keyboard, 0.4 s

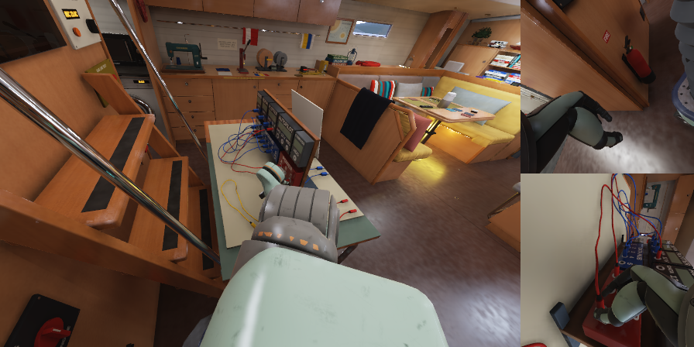R 145 508 540, 68 70 21, -30 0 95, 13, tips 9 19 104, 13 53 105, 6 37 56. L -194 878 -379, 0 100 0, 89 0 -46, 13, tips 13 -22 105, 13 -57 105, 5 -37 62. Base. Head -72 40. Camera 1416, 5 66 75, 100 -8 0

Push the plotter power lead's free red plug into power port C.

R> d2 f2 s2 k1 q1 j2 x3 thumb 1 5 0 index 0 -4 0 middle 0 -1 4
